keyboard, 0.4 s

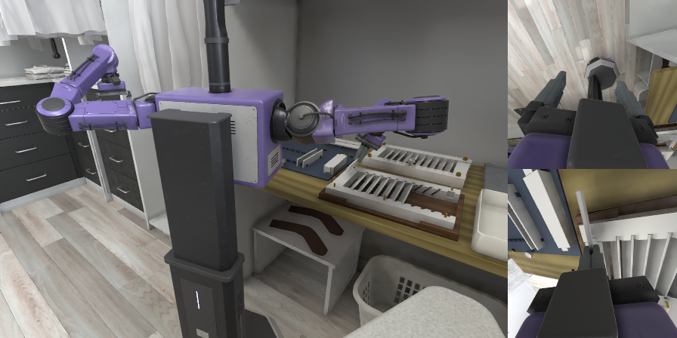R 417 426 1060, -25 94 24, 73 34 -59, 5. L -554 238 1125, 0 100 0, 89 0 46, 94. Base. Camera 528, -1 40 92, 100 2 0

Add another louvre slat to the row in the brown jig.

R> d56 f2 s77 i4 j5 x5
